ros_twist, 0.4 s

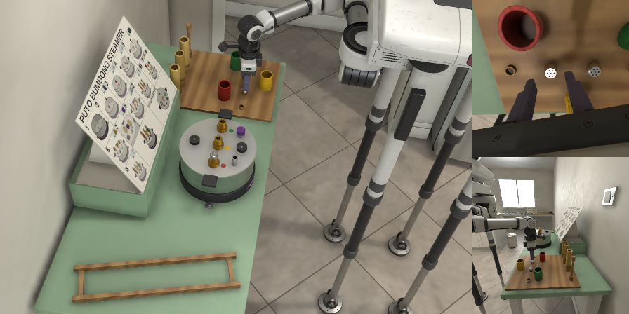R 569 -168 71, 0 1 -100, 19 -98 0, 41. Base. Camera 437 1314 1481, 6 -63 -77, -99 -16 5

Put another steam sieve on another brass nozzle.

twist: {linear: {x: 0.001, y: 0.000, z: -0.037}, angular: {x: 0.00, y: 0.00, z: 0.00}}
gripper: {position: 0.041}
cmd_vel: {linear: {x: 0.000, y: 0.000}, angular: {z: 0.000}}
